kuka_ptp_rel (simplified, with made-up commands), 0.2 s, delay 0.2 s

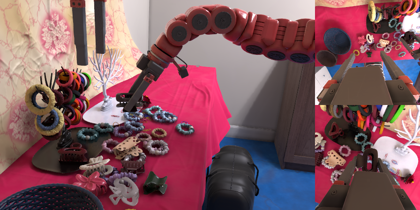R joints -23 9 30 20 59 -26 -4, 707 -176 88, 52 16 -84, 29 -96 0, 60. L joints -31 35 15 1 -8 -36 0, 707 76 286, 0 0 -100, 0 -100 0, 80. Torso joints 711. Camera 474 652 439, 17 -91 -38, -98 -19 3

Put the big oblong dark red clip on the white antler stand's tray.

R: PTP_REL {A1 -4.32, A2 1.66, A3 -0.33, A4 -3.04, A5 -6.48, A6 1.23, A7 2.23}
R: GRIP(52.2)
